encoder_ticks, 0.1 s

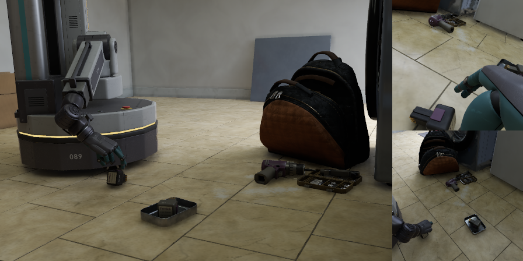R joints 93 63 46 44 -73 -78, 163 -436 88, 15 34 -93, 91 -42 0, 70, tips 15 5 122, 24 90 123, 6 90 123, -8 31 78, -18 32 71. Torso joints 6. Camera 395 -1886 478, 5 98 -19, 100 -5 -3
3105,2768,46,2547,1215,1160,70,15,5,122,24,90,123,6,90,123,-8,31,78,-18,32,71,6

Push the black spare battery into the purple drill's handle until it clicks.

3105,2763,48,2548,1219,1155,70,15,5,122,23,90,122,6,89,123,-8,32,77,-18,32,71,6
